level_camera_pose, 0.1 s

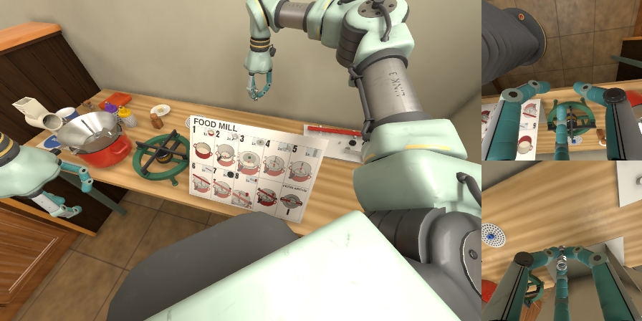R 56 354 594, 0 100 0, 41 0 -91, 10, tips 0 -12 146, 11 6 146, -12 7 146. L -382 353 167, 0 100 0, -99 0 -13, 43, tips 0 30 146, 25 -15 146, -26 -15 147. Base. Head -24 52. Camera 604, -1 79 61, 100 1 0
R514588398500600500541500409010t500500500i500500500m500500500 L405588292500600500401500487043t500500500i500500500m500500500 B500500500 E500500

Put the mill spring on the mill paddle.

R512588398501600500541500409000t500507497i490496495m512494493 L403589292500600500401500487043 B526544525
